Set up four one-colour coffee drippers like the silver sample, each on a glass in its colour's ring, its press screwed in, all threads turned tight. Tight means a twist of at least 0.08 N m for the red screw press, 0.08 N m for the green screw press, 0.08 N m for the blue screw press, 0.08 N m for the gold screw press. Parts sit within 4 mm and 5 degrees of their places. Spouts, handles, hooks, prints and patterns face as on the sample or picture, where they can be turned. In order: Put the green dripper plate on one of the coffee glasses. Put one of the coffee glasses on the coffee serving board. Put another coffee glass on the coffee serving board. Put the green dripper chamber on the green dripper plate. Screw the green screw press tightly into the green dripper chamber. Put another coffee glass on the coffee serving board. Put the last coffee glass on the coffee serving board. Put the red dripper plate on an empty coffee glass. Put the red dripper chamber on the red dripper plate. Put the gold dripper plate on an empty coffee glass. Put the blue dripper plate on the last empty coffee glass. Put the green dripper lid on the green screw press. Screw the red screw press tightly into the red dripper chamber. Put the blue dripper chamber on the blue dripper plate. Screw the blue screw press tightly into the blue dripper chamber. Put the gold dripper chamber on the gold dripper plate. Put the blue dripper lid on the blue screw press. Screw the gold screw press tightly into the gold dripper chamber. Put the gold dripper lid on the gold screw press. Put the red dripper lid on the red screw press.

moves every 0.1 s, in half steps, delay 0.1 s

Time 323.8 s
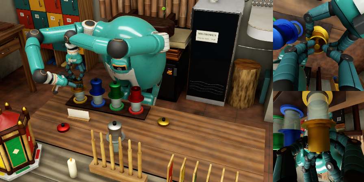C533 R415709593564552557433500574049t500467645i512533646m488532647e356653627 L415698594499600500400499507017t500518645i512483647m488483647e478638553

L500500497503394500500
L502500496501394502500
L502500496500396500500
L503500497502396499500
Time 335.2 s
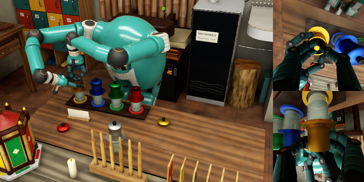C533 R415709593564552557433500575049t500467645i512533646m488532646e356652627 L417700594500600500597500477002t500510644i512491646m488491646e478649551

hold
L500502500500504500500
hold
hold
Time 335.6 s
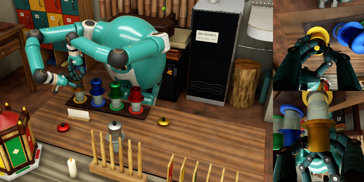C533 R415709593564552557433500574049t500467645i512533646m488532646e356652627 L417700594499600500587501451002t500510644i512491646m488491646e478649550

L500498500t500482490i500516492m500515493
L500496500t500494497i500506498m500505498
L500492500t500501500i500499500m500499500
L500488500500496500500t500502500i500498500m500498500
L500488500500484500500t500503500i500497500m500497500
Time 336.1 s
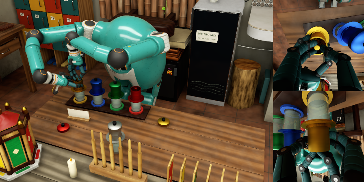C533 R415709593564552557433501575049t500467645i512533646m488532646e356652627 L417699594500600500587501451006t500512644i512488647m488488646e478649550

L500492500500466500500t500503499i500497499m500498499
L501498502500436500500t500502500e503484500
L500502503500408500500
L500502503502396499500i500498500m500499500
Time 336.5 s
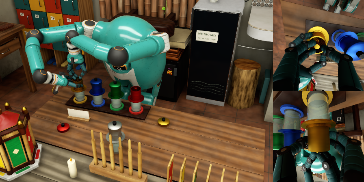C533 R415709593564552557433500574049t500467645i512533646m488532646e356652627 L417698594499600500599501486012t500515644i512486646m488486646e478647551

L500500503503394500500t500501501m500498501
L498500501501394502500t500502501
L497500503500394500500
L497502503502394499500t500502500m500499500
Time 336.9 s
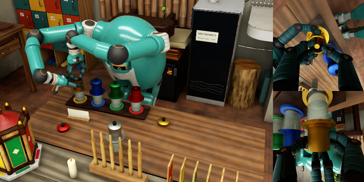C533 R415709593564552557433500574049t500467645i512533646m488532646e356652627 L417698595499600500580501561014t500516645i512484646m488484646e478645551

L497500503503394500500m500499500
L497500500501394502500t500501500i500499500
L497500500500394500500e503478503
L497500500502394499500
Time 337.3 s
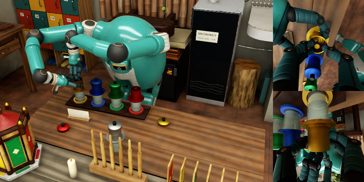C533 R415709593564552557433500574049t500467645i512533646m488532646e356652627 L417698595499600500512500599017t500518645i512484646m488484646e478643552

L494500499503394500500
L496500498501394502500
L497500500500396500500
L499500498502396499500
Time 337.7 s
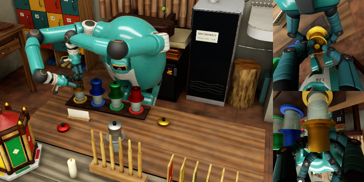C533 R415709593564552557433500574049t500467645i512533646m488532646e356653627 L416698595499600500438500578017t500518645i512483646m488484646e478639553

L497502497503394500500
L497500497501394502500
L499500496500394500500
L500500497502394499500e501478507
